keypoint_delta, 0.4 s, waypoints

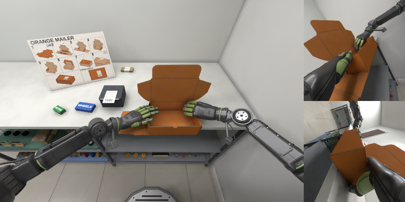R 203 515 395, -26 73 63, -94 -34 0, 41, tips 13 20 124, 21 75 125, 4 76 125, -13 76 121, -27 77 109. L -32 534 327, 52 84 16, -69 52 -50, 27, tips 49 -106 74, 27 -143 97, 5 -153 102, -18 -145 98, -40 -123 84. Base. Head 0 47. Camera 1337, 0 73 68, 100 0 0

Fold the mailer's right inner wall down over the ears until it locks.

R498509500513501502502505501t516495500i500501500m500500500r500500500l500500500 L501505500494504497501501501t502501502i500500500m500499500r500501500l500500500 B500500500
